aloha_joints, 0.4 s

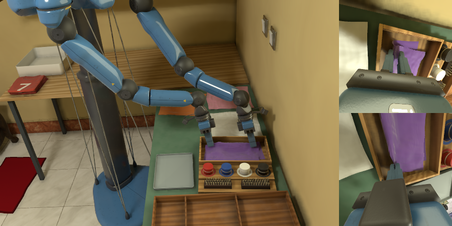R joints -44 31 52 -17 -71 8, 537 137 817, 35 -6 -94, 59 -76 27, 2. L joints 5 33 48 5 -61 -148, 691 256 817, 34 -4 -94, 59 -77 25, 16. Torso joints 734. Base. Camera 1308 -824 1798, -61 57 -54, 72 69 -9
[0.094, 0.576, 0.836, 0.088, -1.068, -2.577, 0.17, -0.766, 0.534, 0.906, -0.302, -1.235, 0.140, 0.03, 0.734, 0.000, 0.000, 0.000]

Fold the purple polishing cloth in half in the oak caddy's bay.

[0.094, 0.564, 0.885, 0.080, -1.107, -2.567, 0.17, -0.766, 0.534, 0.908, -0.301, -1.235, 0.140, 0.02, 0.734, 0.000, 0.000, 0.000]
